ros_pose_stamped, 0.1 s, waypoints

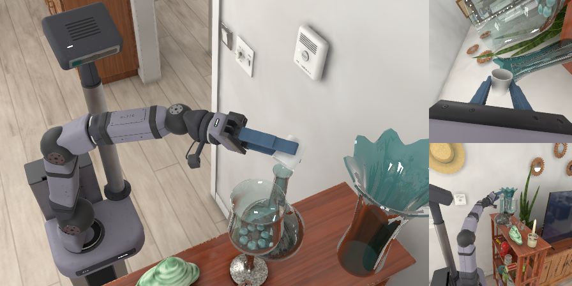R 426 440 300, 81 57 13, -21 49 -85, 48. Camera 880 29 943, -61 32 -72, 45 90 1
pose: {position: {x: 0.4256, y: 0.4400, z: 0.3003}, orientation: {x: -0.480, y: 0.452, z: -0.155, w: 0.735}}
gripper: {position: 0.0482}

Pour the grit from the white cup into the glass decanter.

pose: {position: {x: 0.4265, y: 0.4391, z: 0.3006}, orientation: {x: -0.471, y: 0.460, z: -0.150, w: 0.737}}
gripper: {position: 0.0351}
